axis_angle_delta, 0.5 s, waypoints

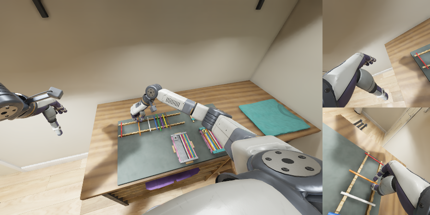R 584 -100 866, -1 -1 -100, 26 97 -1, 1, tips 15 35 125, 16 59 126, 6 44 74, -10 41 66, -22 39 59. L 546 201 1069, 0 0 -100, -100 0 0, 96, tips 15 12 123, 21 -106 124, 4 -106 125, -13 -107 122, -28 -104 102. Base. Camera 124 -34 1430, 64 -30 -71, -42 -91 0

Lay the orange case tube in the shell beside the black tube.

right position: 1.0 0.7 -1.4; rotation: 0.37 -0.92 0.09 0.6; thumb: 0.0 0.0 0.0; index: 0.0 0.0 0.0; middle: 0.0 0.0 0.0; ring: 0.0 0.0 0.0; little: 0.0 0.0 0.0
left position: 0.0 0.0 0.0
base: 0.0 0.0 0.0
